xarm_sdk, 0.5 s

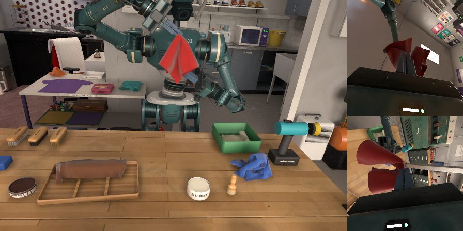R 470 -9 507, 1 81 -58, 0 58 81, 2. L 433 22 363, 10 -85 52, 95 -7 -30, 2. Base. Camera 1352 -60 604, -90 5 -43, 3 100 6
right.set_servo_cartesian([469.5, -9.5, 507.5, 125.7, 0.3, 179.7])
right.set_gripper_position(17)
left.set_servo_cartesian([432.6, 21.7, 362.8, -30.3, 53.2, -119.5])
left.set_gripper_position(15)
base.move(0.0, 0.0, 0.0)

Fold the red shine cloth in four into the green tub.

right.set_servo_cartesian([470.7, -15.8, 501.8, 125.7, 0.3, 179.7])
right.set_gripper_position(0)
left.set_servo_cartesian([434.4, 31.8, 367.9, -30.7, 59.4, -120.1])
left.set_gripper_position(0)
base.move(0.0, -0.2, 0.0)
